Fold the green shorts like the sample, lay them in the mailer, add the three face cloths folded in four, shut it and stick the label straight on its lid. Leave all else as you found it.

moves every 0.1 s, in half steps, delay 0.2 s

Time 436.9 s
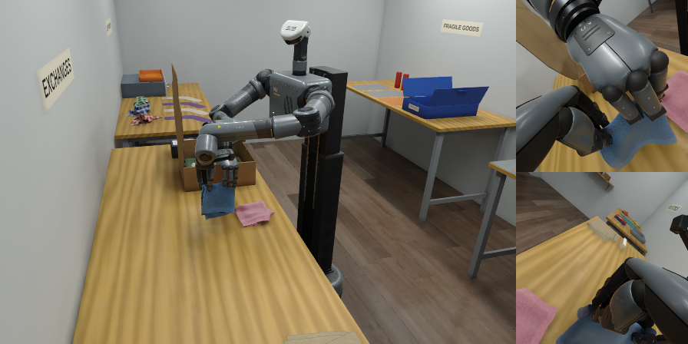C524 R474668593501600493525493403003t514530623i524548624m506552625r487549621e454633707 L452668588500600500526500403004t517465624i524444625m506444625r487451621e540598570

hold
hold
hold
hold
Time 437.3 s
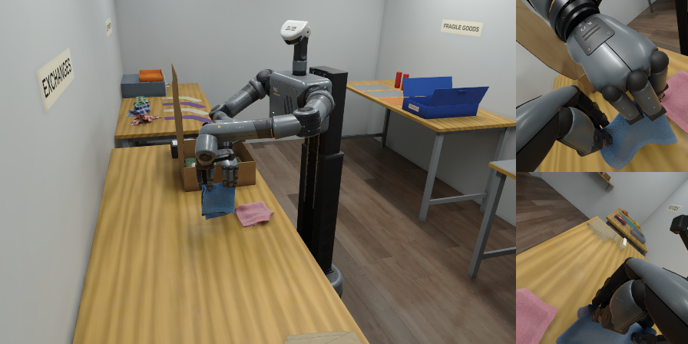C524 R474668593501600493525493403003t514530623i524548624m506552625r487549621e454633707 L452668588500600500526500403004t517465624i524444625m506444625r487451621e540598570

hold
hold
hold
hold
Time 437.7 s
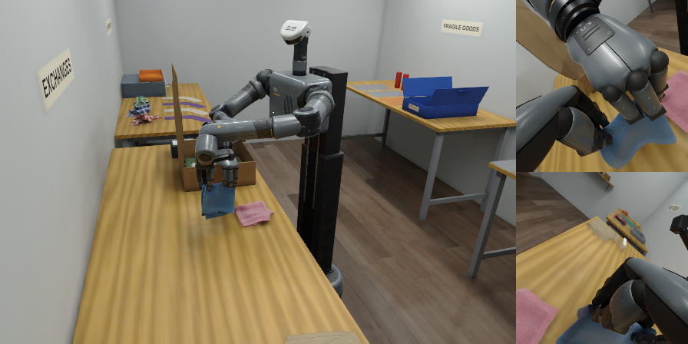C524 R474668593501600493525493403003t514530623i524548624m506552625r487549621e454633707 L452668588500600500526500403004t517465624i524444625m506444625r487451621e540598570

R504486526500492498500 L502482518498494500500
R507468550498486498500 L506466538498486500500
R506462562496484498500 L508458547498484502500
R508462562498484498500 L509458549500484502500
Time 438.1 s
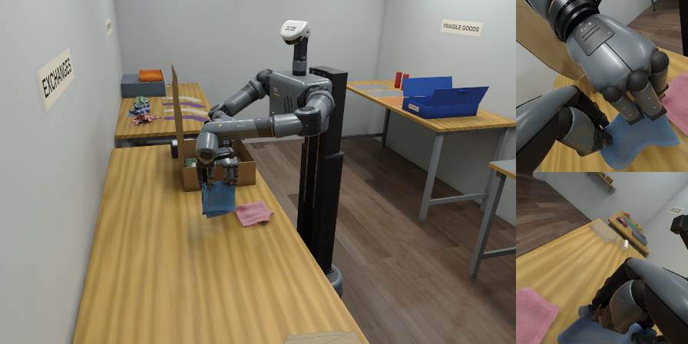C524 R474665598502600493530492405003t514530623i524548624m506552625r487549621e452633712 L453665592500600500530500405004t517465624i524444625m506444625r487451621e543596570

R506462560498484498500 L508458545500484500500
R505464558498484498500 L508460541500484500500
R503464558500484496500 L508462541500482500500
R503462558500484496500 L508460543500482500500
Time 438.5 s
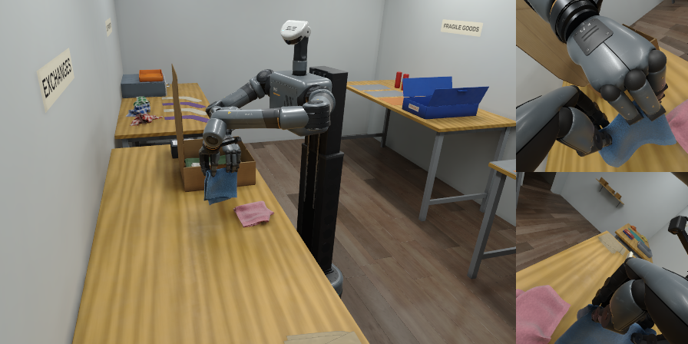C524 R475657611504599490542489410003t515530623i524548624m506552625r487549621e448632722 L455657602500600500541500409004t516465624i524444625m506444625r487451621e549591568

R506462560498484498500 L508458545500484502500
R506462560498484498500 L508458545500484502500
R505464558500484498500 L508460543500484500500
R503466554500484498500 L506464540500484500500
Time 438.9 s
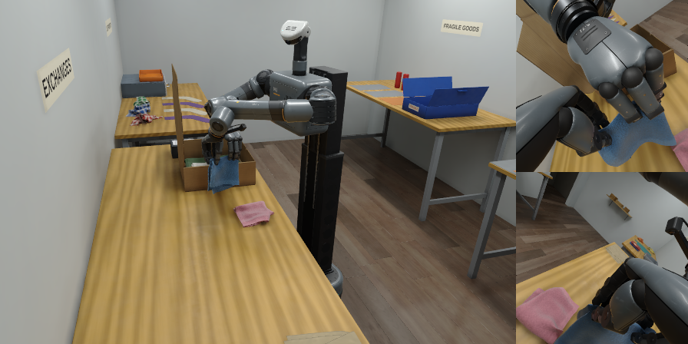C524 R476648624507599488552487416003t515530623i524548624m506552625r487549621e445630732 L457648612500600500553500415004t516464624i524444625m506444625r487451621e553586568

R503480534 L502476524
R501494512
hold
hold
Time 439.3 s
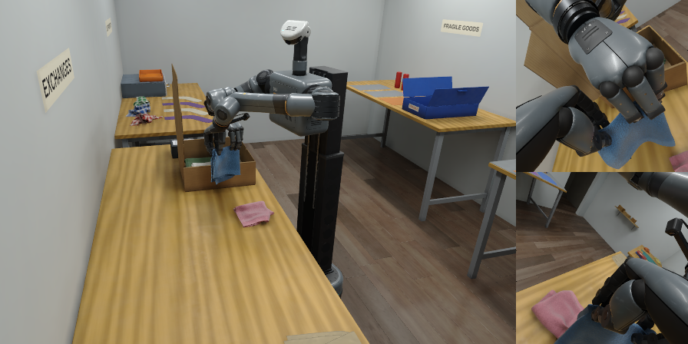C524 R477644632508599488559486420003t515530623i524548624m506552625r487549621e445629737 L459643619500600500558500419004t515464624i524444625m506444625r487451621e554583569

hold
R502500502
hold
hold
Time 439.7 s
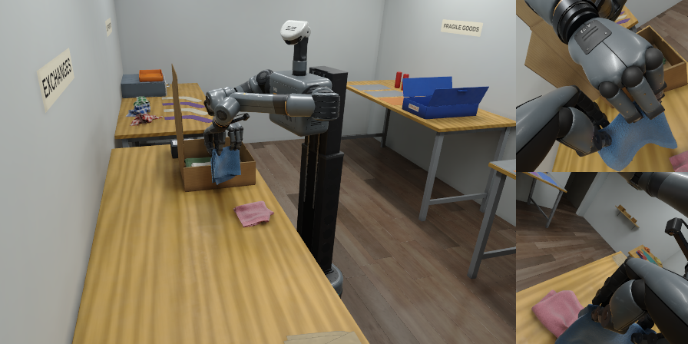C524 R477644631508599488559486420003t515530623i524548624m506552625r487549621e445628737 L459643618500600501558500419004t515464624i524444625m506444625r487451621e554584569

hold
B497500494
B489500481
B480501463
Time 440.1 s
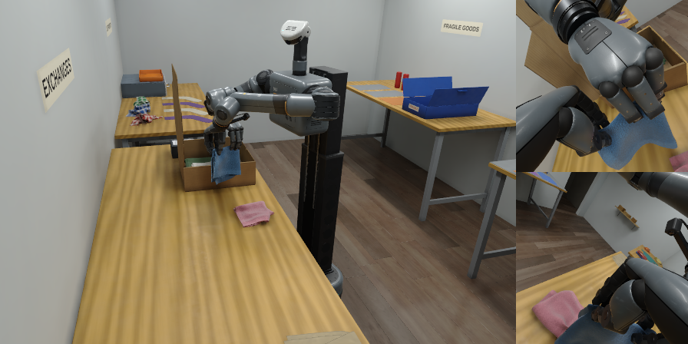C524 R477644631508599489558486420003t515530623i524548624m506552625r487549621e445628738 L459644619500600501558500419004t515464624i524444625m506444625r487451621e554584569

L502494504 B472501447
R505498510 B466502438
R503498508 L500494504 B462502434
B462502433
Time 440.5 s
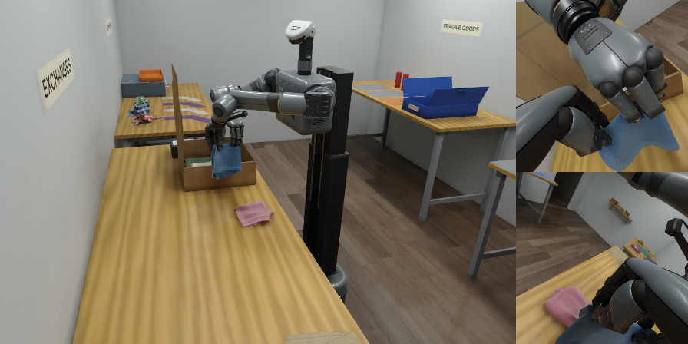C524 R478644648506599488546486413003t515530623i524548624m506552625r487549621e462628758 L459644638500600501546500411004t516464624i524444625m506444625r487451621e546584575

Rm500488494 B465502438
B469502446
L495500494 B476501459
R498504496t507536485 B485501476
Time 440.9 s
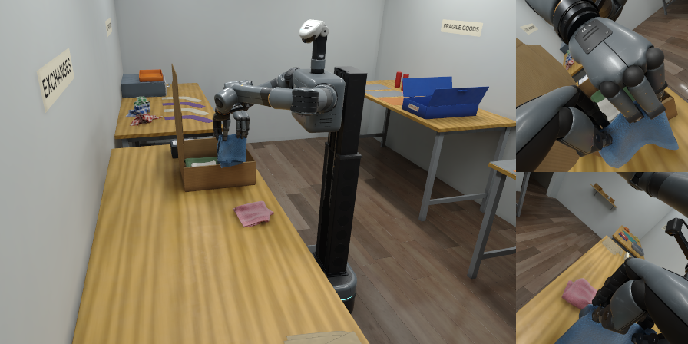C524 R485643671504599486529486405003t514531623i524548624m506552625r487549621e490628781 L464643665500600500528500404004t517464624i524444625m506444625r487451621e537584585

B495500492
R495504492 L493502491500498500500
Rt507536484
Rm500487493
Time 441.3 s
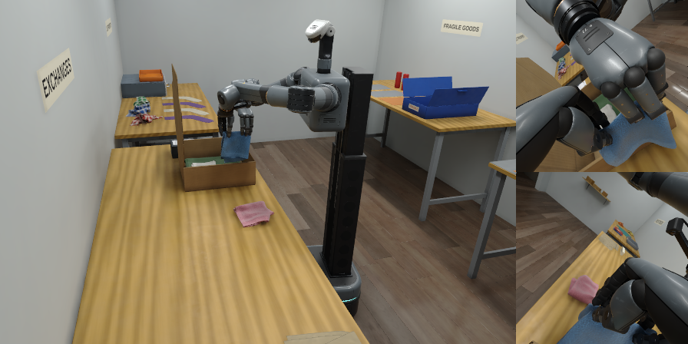C524 R487644675503599486524486404003t514531623i524548624m506552625r487549621e497629786 L466643670500600500524500403004t517464624i524444625m506444625r487451621e536583588

R504498502500500500500
hold
hold
R498502498
